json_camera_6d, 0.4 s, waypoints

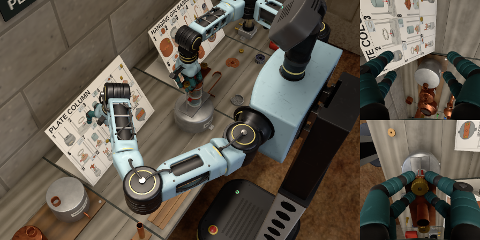R 26 -131 1410, 0 57 82, -79 -51 35, 13, tips 19 -14 131, 19 15 131, -19 15 131, -19 -14 131. L -248 22 1274, -32 42 85, 77 64 -3, 79, tips 19 48 131, 19 -47 131, -19 -48 131, -19 48 131. Base. Camera 1358, 0 -58 -82
{"right": {"position": [0.026, -0.131, 1.410], "rotation": [-0.616, 0.644, -0.454, -0.788, -0.506, 0.351], "gripper": 0.013, "thumb": [0.019, -0.014, 0.131], "index": [0.019, 0.015, 0.131], "middle": [-0.019, 0.015, 0.131], "ring": [-0.019, -0.014, 0.131]}, "left": {"position": [-0.248, 0.022, 1.274], "rotation": [0.555, -0.642, 0.528, 0.768, 0.639, -0.030], "gripper": 0.079, "thumb": [0.019, 0.048, 0.131], "index": [0.019, -0.047, 0.131], "middle": [-0.019, -0.048, 0.131], "ring": [-0.019, 0.048, 0.131]}, "base": [0.000, 0.000, 0.000]}

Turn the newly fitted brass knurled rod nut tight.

{"right": {"position": [0.026, -0.131, 1.410], "rotation": [0.476, 0.721, -0.504, -0.879, 0.388, -0.276], "gripper": 0.014, "thumb": [0.019, -0.015, 0.131], "index": [0.019, 0.016, 0.131], "middle": [-0.019, 0.015, 0.131], "ring": [-0.019, -0.015, 0.131]}, "left": {"position": [-0.248, 0.022, 1.275], "rotation": [0.555, -0.642, 0.529, 0.768, 0.640, -0.029], "gripper": 0.079, "thumb": [0.019, 0.048, 0.131], "index": [0.019, -0.048, 0.131], "middle": [-0.019, -0.048, 0.131], "ring": [-0.019, 0.048, 0.131]}, "base": [0.000, 0.000, 0.000]}
